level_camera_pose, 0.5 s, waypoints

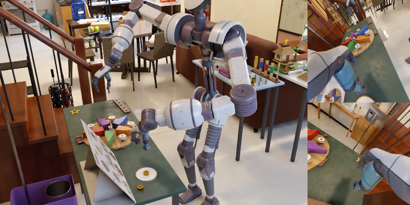R -397 855 2038, 0 100 0, -93 0 -36, 54, tips 22 21 153, 30 95 155, 5 96 155. L -102 927 1383, 0 100 0, 65 0 -76, 30, tips 24 -23 135, 24 -93 137, 8 -54 93. Camera 1819, -1 43 90, 100 3 0
R401714759500600500407500464054t500500500i500500500m500500500 L474732596500600500565500424030t500500500i500500500m500500500

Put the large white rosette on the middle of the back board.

R401714760500600500407500464055 L480741568501600500520500402021t499496498i501505498m500500498
